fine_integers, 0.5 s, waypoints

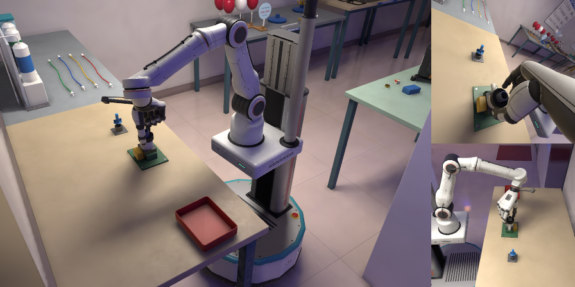R 513 -104 108, 2 0 -100, -67 -74 -1, 43, tips 21 22 177, 21 111 178, 9 62 105, -14 57 93, -31 55 84. Base. Camera 1058 938 866, -54 -62 -57, -76 65 1
51308,-10405,10804,-29251,11354,-246,4342,2129,2160,17652,2108,11085,17790,925,6177,10512,-1390,5735,9329,-3069,5550,8421,0,0,0

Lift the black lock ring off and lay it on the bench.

51486,-10262,10646,-20916,23277,25,4383,2129,2171,17653,2107,11086,17787,926,6177,10470,-1395,5736,9306,-3017,5555,8408,-4,7,0
